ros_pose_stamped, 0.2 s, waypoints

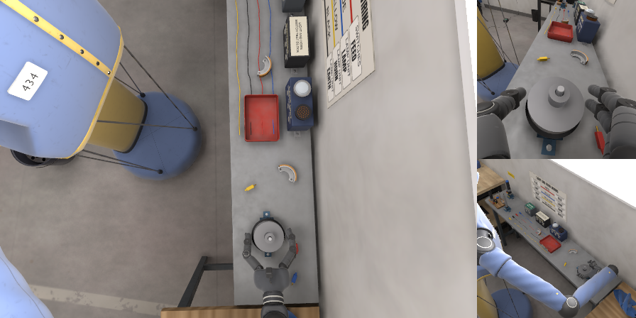R 735 -246 63, -26 75 -60, 91 40 11, 113, tips 0 -68 177, 15 68 178, -15 67 178. Base. Camera 577 -102 1009, -3 8 -100, 94 33 0
pose: {position: {x: 0.7350, y: -0.2461, z: 0.0628}, orientation: {x: -0.468, y: -0.763, z: -0.283, w: 0.345}}
gripper: {position: 0.1133}
thumb: {thumb_x: 0.0000, thumb_y: -0.0683, thumb_z: 0.1770}
index: {index_x: 0.0152, index_y: 0.0679, index_z: 0.1781}
middle: {middle_x: -0.0152, middle_y: 0.0671, middle_z: 0.1781}
base: {forward: 0.0000, left: 0.0000, turn_left: 0.000}

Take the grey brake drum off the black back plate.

pose: {position: {x: 0.7351, y: -0.2461, z: 0.0629}, orientation: {x: -0.468, y: -0.763, z: -0.283, w: 0.345}}
gripper: {position: 0.0867}
thumb: {thumb_x: 0.0000, thumb_y: -0.0578, thumb_z: 0.1770}
index: {index_x: 0.0152, index_y: 0.0680, index_z: 0.1781}
middle: {middle_x: -0.0152, middle_y: 0.0496, middle_z: 0.1792}
base: {forward: -0.0001, left: 0.0002, turn_left: 0.000}
